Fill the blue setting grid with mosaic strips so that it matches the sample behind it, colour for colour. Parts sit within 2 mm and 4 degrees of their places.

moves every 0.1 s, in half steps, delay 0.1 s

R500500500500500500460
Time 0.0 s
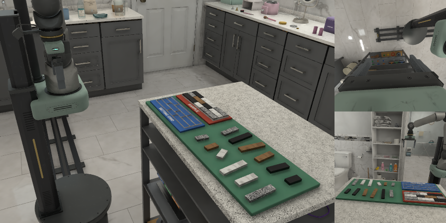C528 R421593465500600500457500591110e394512549

R513500510500500500460
R535500524500500500460
R560502542500500500468
R578504555500502500500
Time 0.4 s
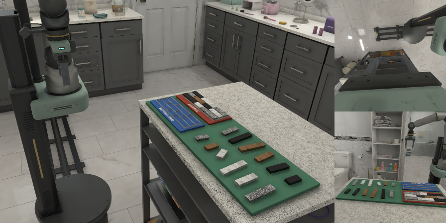C528 R427593469500600500458500591052e394511550

R589508562
R592510563
R592512563
R591516565500502500500
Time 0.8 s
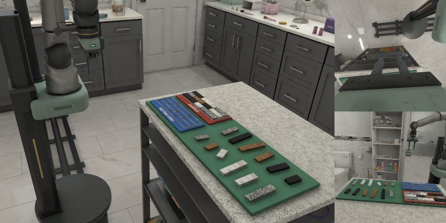C528 R446595482500600500458500591038e395511553

R590520564
R590522562501502498500
R590524562
R589526562
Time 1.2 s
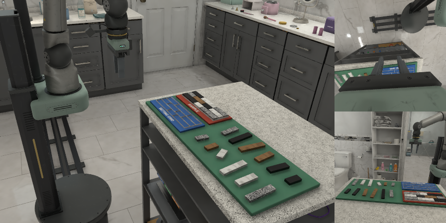C528 R466599496500600500460500592038e400512553

R589528560500502500500
R589532562
R589534562
R587536561
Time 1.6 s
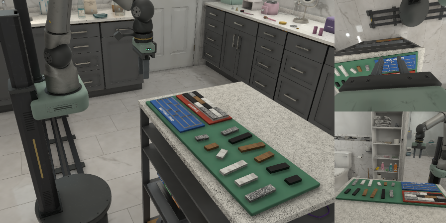C528 R486606510499600500461500592038e410514551

R586538558501502498500e557524486
R585540560
R584542557
R585546560500502500500
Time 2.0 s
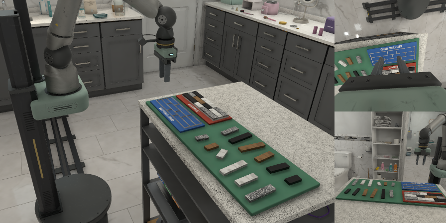C528 R505614523500600500461500592038e424520548

R583548559
R582548556
R580550556
R580554556501502498500
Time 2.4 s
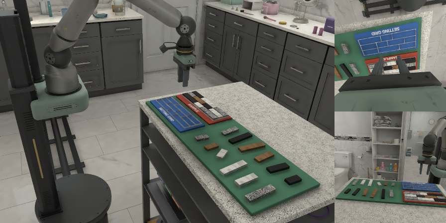C528 R524625536499600500462500593038e440529549

R577552554
R568548548
R554538537
R539528526
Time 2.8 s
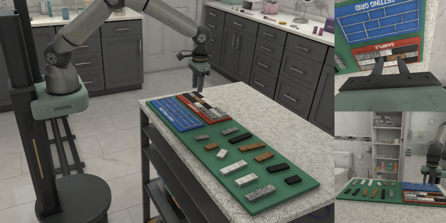C528 R540636547499600500463499593038e455541552

R524516515
R512508508
R504502502500502500500
R502500501
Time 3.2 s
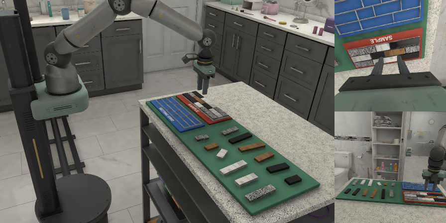C528 R544639550500600500463500593038e460547554

R500500500
hold
hold
hold
hold
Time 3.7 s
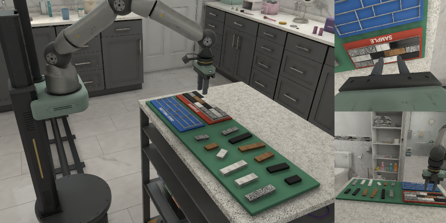C528 R544639550500600500464500593038e460547554

B500495500
B500487500
B500478500
B500469500
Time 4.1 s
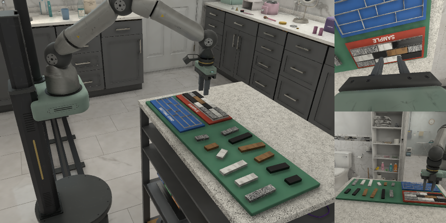C528 R546639547500600500464500593038e461547552

B499462500
B499455500
B500449500
B500443500
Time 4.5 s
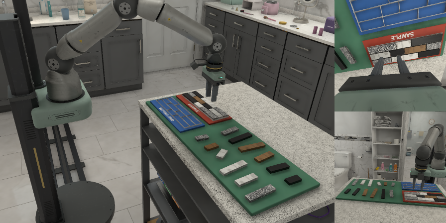C528 R553639530500600500464500593038e468547537

B500439500
B499435500
B499433500
B500431500
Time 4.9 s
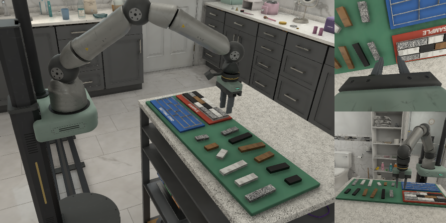C528 R565639505500600500464500593038e479547513

B500431500
B499432500
B499434500
B500436500
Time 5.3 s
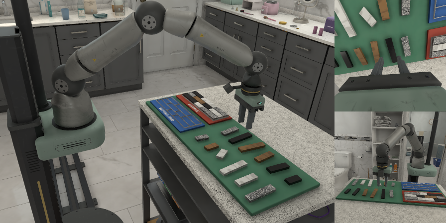C528 R577639478500600500464500593038e492547485

B500440500
B499446500
B499452499
B500458499
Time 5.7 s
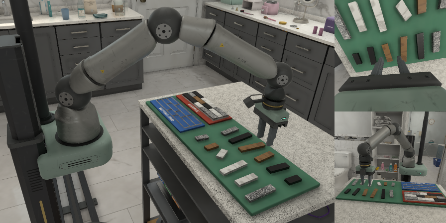C528 R588639454500600500464499593038e503547461

B500465500
B500473501
B500481500
B500490500
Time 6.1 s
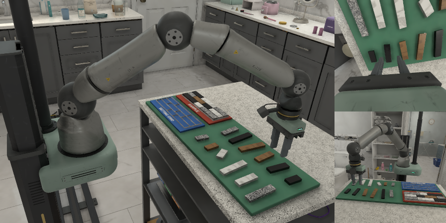C528 R594639441500600500464499593038e510547446

hold
hold
hold
hold
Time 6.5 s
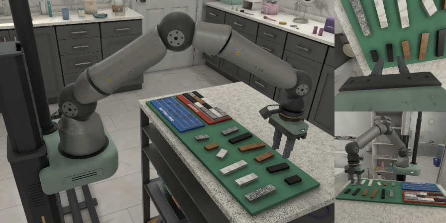C528 R595639440500600500464500593038e511547444

hold
R504520502
R505538502
R505546502
R502542501
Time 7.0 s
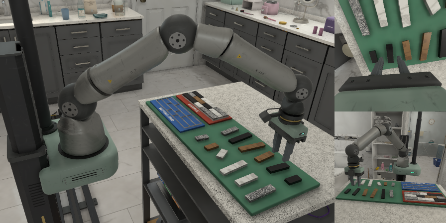C528 R596643440500600500464500593038e513549444

R503528499
R503514499
hold
hold
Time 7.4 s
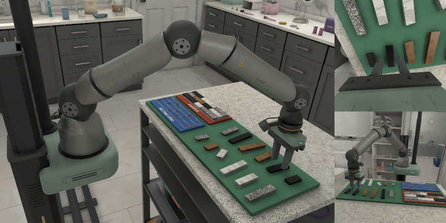C528 R596650440500600500464500593038e515552444

hold
R499512502
R499524502500498500500
R500524500
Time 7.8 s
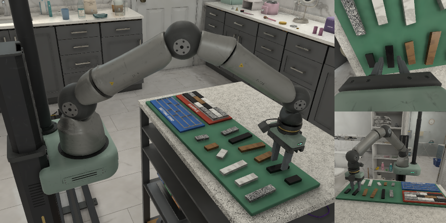C528 R596652441500600500464500593038e515552444

R498514499
R498506499
hold
hold
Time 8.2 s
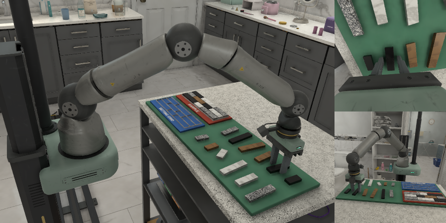C528 R596654440500600500463500593038e516554444

hold
R500500500500500500462
hold
hold
hold
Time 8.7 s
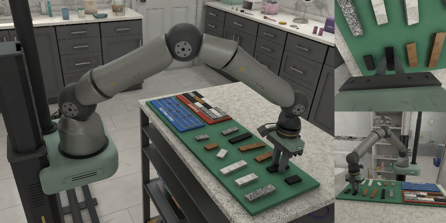C528 R596654440500600500463500593022e516554444

R498490504500496500500
R494470508500488500500
R483460523500480500500
R468464543500472500500
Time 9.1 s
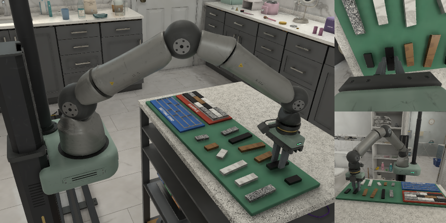C528 R595650442500600500458500591022e515552444

R454474563500468500500
R442480575500468500500
R436488583500468500500
R436492585500468500500
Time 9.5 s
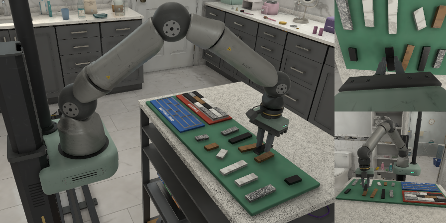C528 R584645456500600500438500578022e507542448

R437494586500468500500
R437498581499468502500
R436500583499468502500
R436500583500468500500
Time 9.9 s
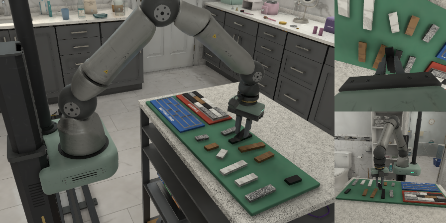C528 R570644475500600500420500560022e500534455

R436498583502468501500
R438498584502468501500
R437500586500468500500
R436498585500468500500
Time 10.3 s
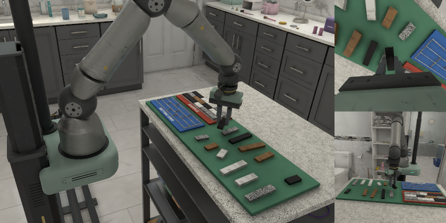C528 R557644494500600500408500539022e494529461

R436498583500468500500
R436500583500468500500
R436500583499468502500
R436498583501468503500
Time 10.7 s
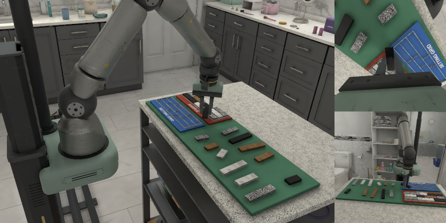C528 R542644512500600500401500515022e489527468

R436500583502468501500
R438500584500468500500e496502529
R438502584500468500500
R438504584500468500500
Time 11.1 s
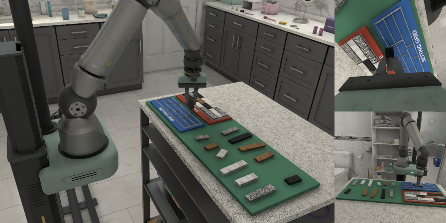C528 R529644531500600500400500490022e487527475

R438508580500468500500
R443510573502468501500
R456512559502470501500
R468514543500472500500
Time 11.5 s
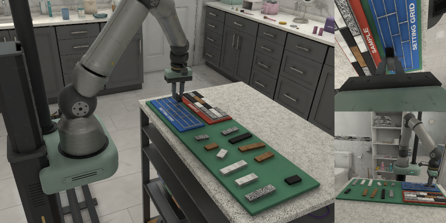C528 R516646548500600500406500466022e487529483

R480512526500480500500
R490506513500490500500
R498502505500496500500
R499500502
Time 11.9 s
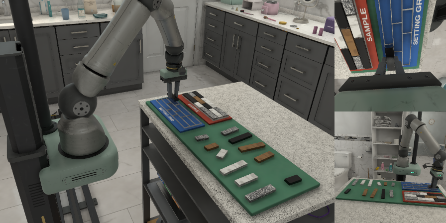C528 R512648553500600500411500455022e488531488

hold
hold
R501510498
R502520496
R502520496
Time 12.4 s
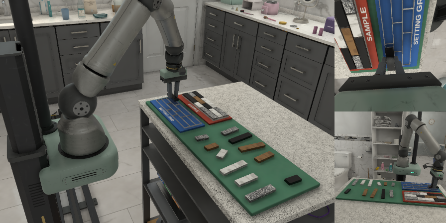C528 R512649553500600500411500454022e489532488

R501514498
hold
hold
hold
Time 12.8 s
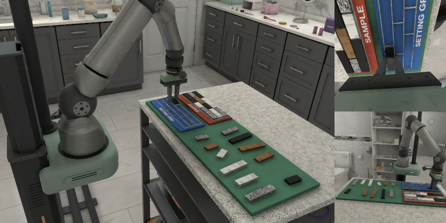C528 R512652553500600500411500454022e490533489

R500500500501500498516
hold
R498498499
hold
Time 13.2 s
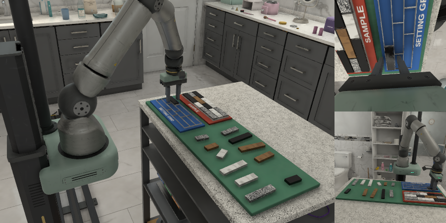C528 R512652553501600500411501454038e489533489

R502490496499504502500
R505476489499512502500
R512470473500522500500
R523472449500530500500
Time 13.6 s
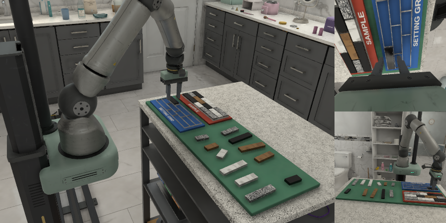C528 R513648551500600500408500460038e488531488

R534478425500534500500
R539486408500534500500
R542492401500532500500
R546494398500532500500
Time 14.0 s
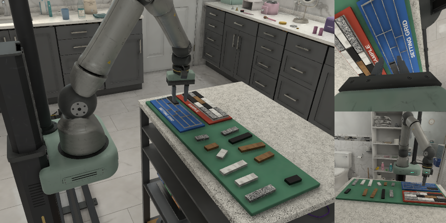C528 R520644534500600500401500484038e484525478

R543496399500534500500
R543500399500534500500
R545502400500534500500
R546500398500534500500
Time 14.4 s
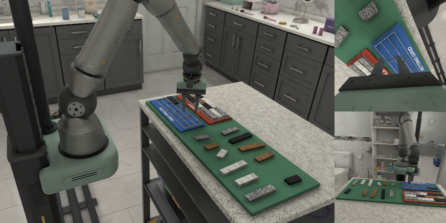C528 R530644511500600501400500510038e482522468

R544500397500532500500
R543500399500532500500
R543500399497534501500
R543500399497534501500
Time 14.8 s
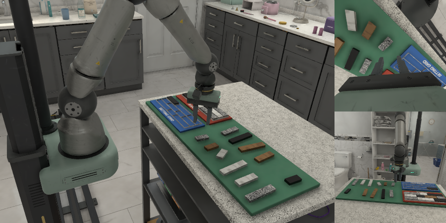C528 R540644488500600501406500535038e482521460

R545502400500534500500
R545502400501534498500
R544504397500534500500
R544506397500534500500
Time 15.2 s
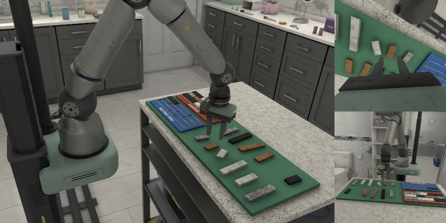C528 R549644466500600501419500558038e484523453

R543512403500532500500e526520461
R537516413498532499500e527524464
R530518428498532499500e525522474
R523518449500528500500
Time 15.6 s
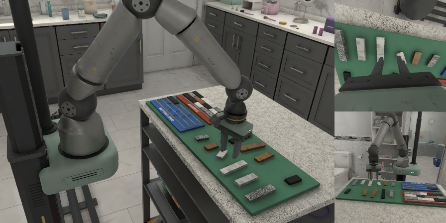C528 R558647445500600500436500577038e490527445

R514516469500520500500
R507508484498512499500
R502502495
hold
